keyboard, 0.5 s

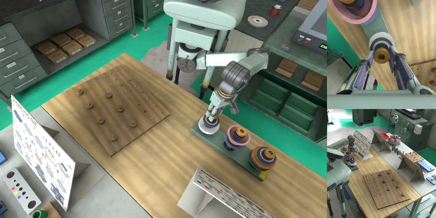R 262 657 433, 0 100 0, -91 0 -41, 39. Base. Camera 835, 4 82 57, 100 -5 0

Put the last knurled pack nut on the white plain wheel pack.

> f12 s1 x12
